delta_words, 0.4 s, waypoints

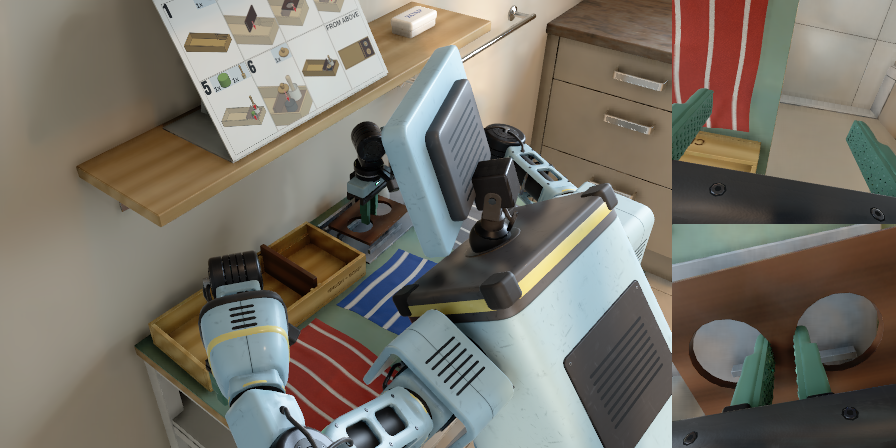R 40 995 1326, -1 100 0, -60 0 -80, 17. L -169 858 731, 0 100 0, -69 0 -72, 110. Base. Camera 1052, -2 61 79, 100 4 0

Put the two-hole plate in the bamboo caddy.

R left 9 up 27 near 10 ccw 8 close 8 L right 0
